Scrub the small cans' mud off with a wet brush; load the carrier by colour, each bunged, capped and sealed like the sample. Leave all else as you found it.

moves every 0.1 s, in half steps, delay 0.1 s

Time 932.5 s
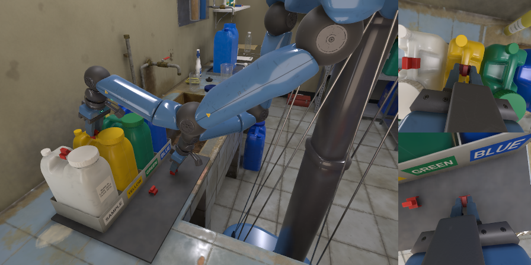C532 R471668441463591517541500591012e561607460 L403604421463592516541500591027e493575380

hold
L496504499
L494494501
R496504499 L496480499502500501500
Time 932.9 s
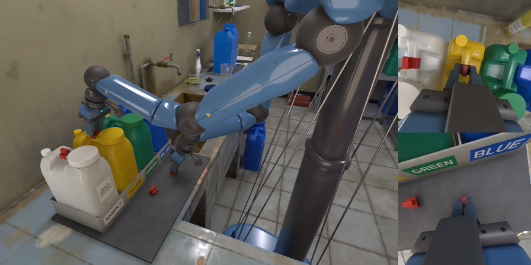C532 R471668441463591517541500591011e561607460 L403604421463592516541500591027e493575380

R496496499 L498460489504492501500
R495482496498500499500 L500444476513478499500
R493456493490502500500 L506442455524460500500
R485432487480502500500 L512452435534444500500
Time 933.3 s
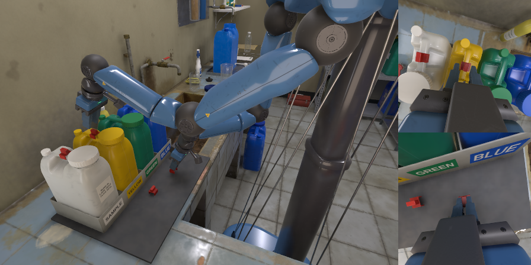C532 R471664441463592515541501591011e561607460 L404593418460590518529494595027e492574379

R476410475462502498500 L516460423541436498500
R465396467446502496500 L515470424543436499500
R455390460441496492500 L509482443533452499500
R450390459444488492500 L503490465521470498500
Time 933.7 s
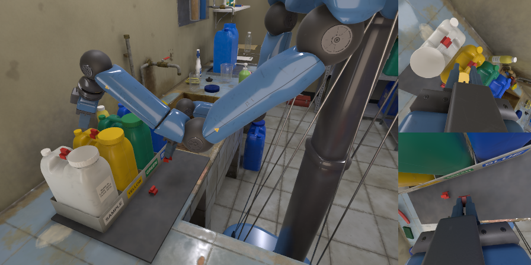C532 R466642436465592486543530585011e558607461 L409584402451584524485464592027e497582370

R445390460454482496500 L496498485511484498500
R442392464464478502500 L494504495
R437394467474480509500
R433396474481484516500
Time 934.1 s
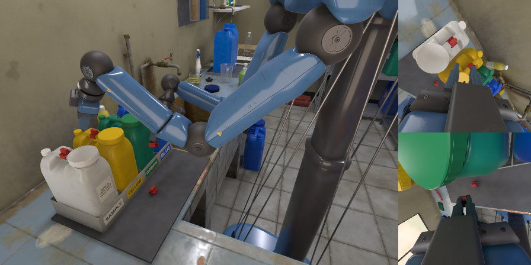C532 R454617428470583453531555577011e542603460 L409582399449582525475458587027e499584367

R426404483492490521500
R418416498502496524500
R410436516514506525500
R404454534528514523500
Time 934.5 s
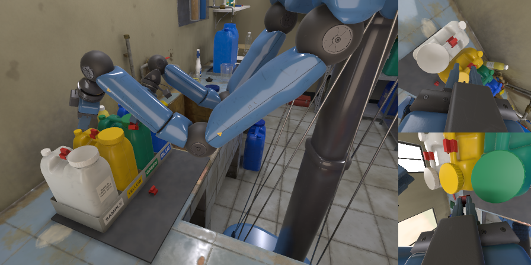C532 R438596426460576448517562577011e526596459 L410582399449582525475458587027e499584367

R403478553542520513500
R409498568554524504500
R428518576561526490500
R448530579562526478500
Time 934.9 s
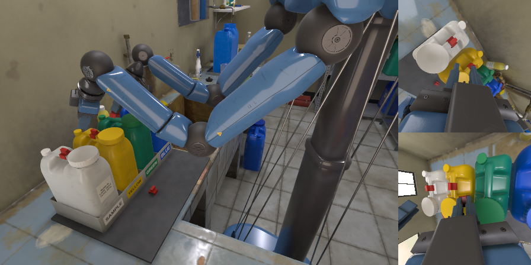C532 R420591439449584482525534591011e513587455 L409582399449582525475458587027e499584367

R468530561548522478500
R482524542531516481500
R492516521515508489500
hold
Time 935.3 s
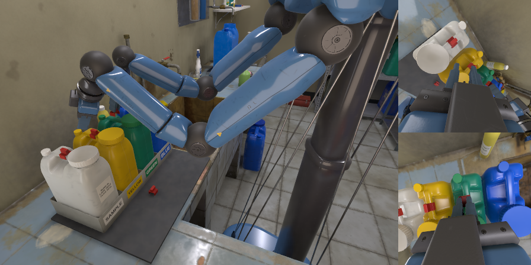C532 R415596451463591515540501592011e504578451 L409582399449582525475458587027e499584367

hold
hold
hold
hold
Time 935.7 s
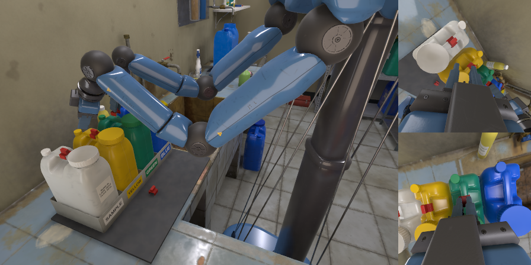C532 R415596451463591516540500592011e504577450 L410582399449582525475458587027e499584367

R491506496 L492506497
R488504496
R490504497
hold
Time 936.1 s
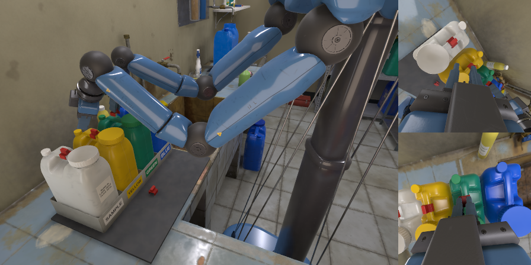C532 R415596451463591516540500592011e503577450 L409582399449582525475458587027e499584367

hold
R492504497
R492506497
R495510496500502500500
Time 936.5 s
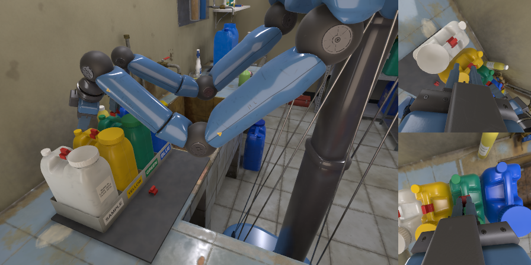C532 R415596451463591516540500592011e503577450 L409582399449582525475458587027e499584367

R498518496
R498524496501502498500
R498528496
R497528498500502500500
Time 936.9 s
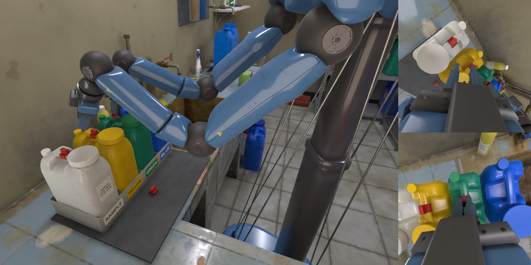C532 R416600451463591517541500591011e504578450 L409582399449582525475458587027e499584367

R494530498
R491530499
R491532499 L502512494497496498500
R494540498 L517524487493484493500
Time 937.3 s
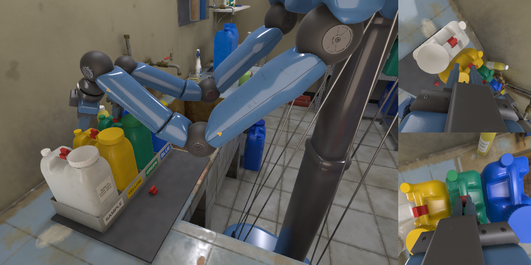C532 R416604451462591517542500591011e506580450 L410582399449582525475458587027e499584367

R494548498 L535546478489466487500
R494554498 L555574471484448481500
R494554498 L569592473482440480500
L576600481483438483500
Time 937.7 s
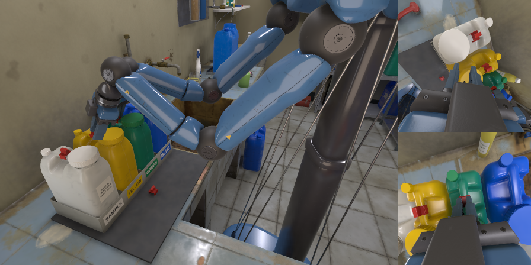C532 R416604451460590518542501591011e507581451 L422593394453588502446470579027e505589370

R494550498 L572606495485444487500
R494540498 L562612513490452490500
R492524497 L553616529494462495500
R492506497 L545616540496470499500
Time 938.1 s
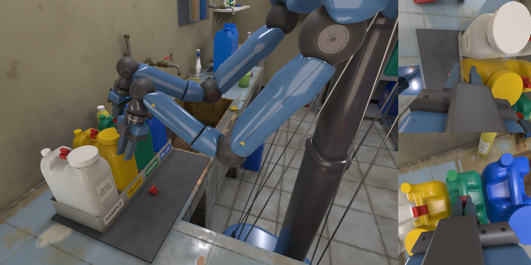C532 R416604451460590518542501591011e507581451 L439615395465591477417481553027e520597373

R494494498 L539616545497476500500
R494486498 L534616545497482500500
R495484496 L531614542498486499500
L525614538498492499500
